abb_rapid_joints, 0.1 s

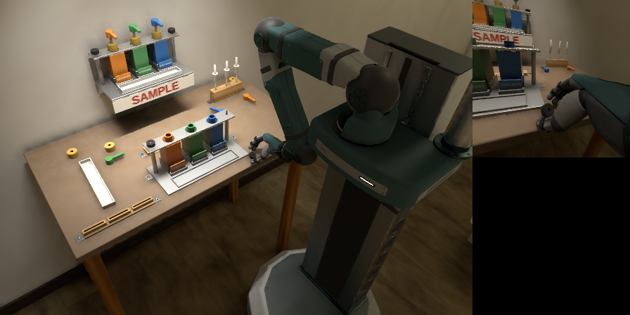R joints 90 83 136 -99 45, 96 -347 860, 43 -49 -76, -56 -80 20, 45, tips 16 17 125, 21 77 125, 4 77 125. Torso joints 799. Base. Camera 738 371 1720, -46 -58 -67, -79 61 2
MoveAbsJ [89.8,82.8,135.6,-99.1,45.2], vmax, fine, tool0;
g_MoveTo 45.0;
Set_thumb [15.6,16.8,124.6];
Set_index [21.2,76.8,125.3];
Set_middle [4.4,76.8,125.3];
Set_torso [799.5];
Set_base [0.0,0.0,0.0];

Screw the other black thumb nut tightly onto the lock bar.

MoveAbsJ [89.8,83.1,135.3,-98.9,45.2], vmax, fine, tool0;
g_MoveTo 45.2;
Set_thumb [15.2,16.5,124.6];
Set_index [21.2,76.8,125.2];
Set_middle [4.5,76.1,125.3];
